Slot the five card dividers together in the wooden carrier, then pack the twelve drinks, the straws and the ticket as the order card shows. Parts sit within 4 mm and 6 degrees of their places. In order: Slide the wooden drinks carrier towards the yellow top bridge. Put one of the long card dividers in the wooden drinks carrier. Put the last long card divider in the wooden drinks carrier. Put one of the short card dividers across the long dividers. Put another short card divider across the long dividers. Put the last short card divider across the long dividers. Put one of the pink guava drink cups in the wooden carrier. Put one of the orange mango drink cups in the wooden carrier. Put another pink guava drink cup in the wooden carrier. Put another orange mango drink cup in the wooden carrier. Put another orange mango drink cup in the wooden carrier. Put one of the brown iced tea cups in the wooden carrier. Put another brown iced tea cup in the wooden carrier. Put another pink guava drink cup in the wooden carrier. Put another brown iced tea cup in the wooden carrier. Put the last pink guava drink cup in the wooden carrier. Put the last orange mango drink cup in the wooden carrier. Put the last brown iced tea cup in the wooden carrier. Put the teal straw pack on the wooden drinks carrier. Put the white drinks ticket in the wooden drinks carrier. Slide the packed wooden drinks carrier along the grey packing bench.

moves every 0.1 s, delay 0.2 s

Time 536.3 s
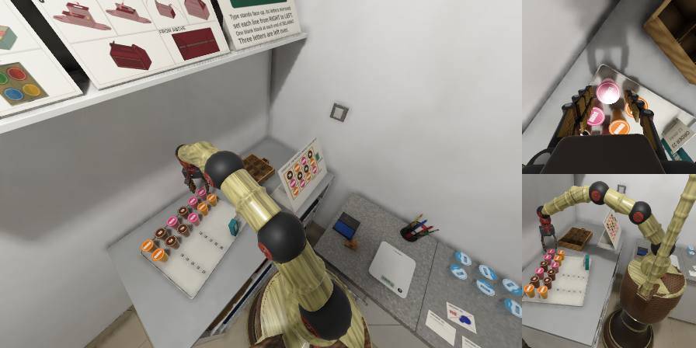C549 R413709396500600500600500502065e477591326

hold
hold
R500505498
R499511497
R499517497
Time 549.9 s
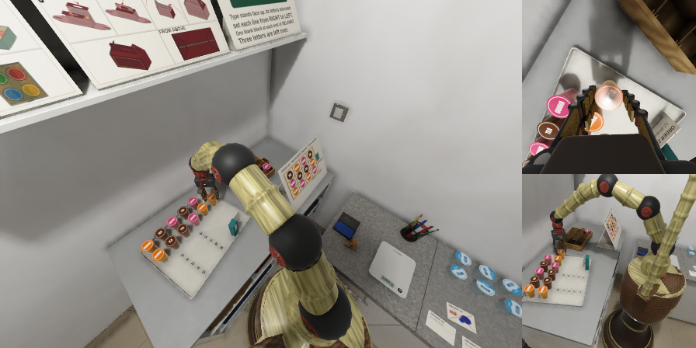C549 R429713386500600500600500503052e485579321

R544477515
R550486521
R550490525
R548492528
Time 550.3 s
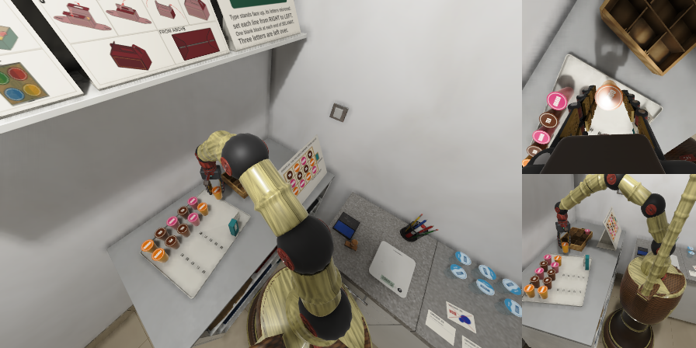C549 R441701390499600500600501503052e494571320

R546492530
R544491533
R544491534
R543491536
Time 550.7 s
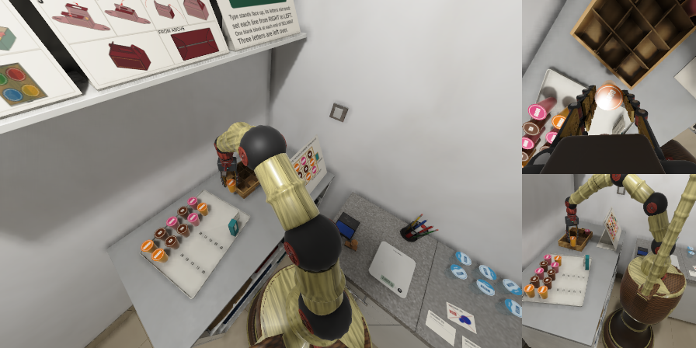C549 R460698401499600500600501502052e503569324

R542491536500500500500
R542492537
R541492537
R540494534
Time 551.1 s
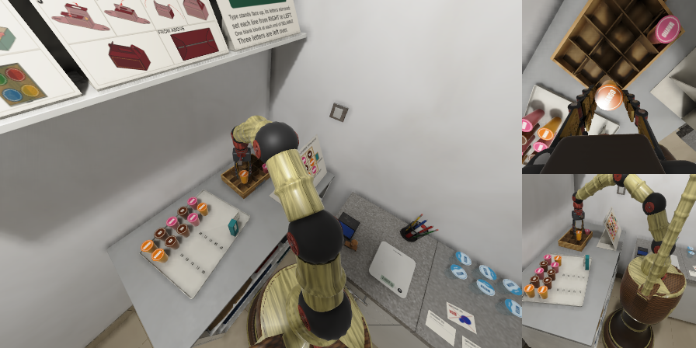C549 R479695418499600499600501503052e513573333

R536496531
R527500523
R518502514
R508501506
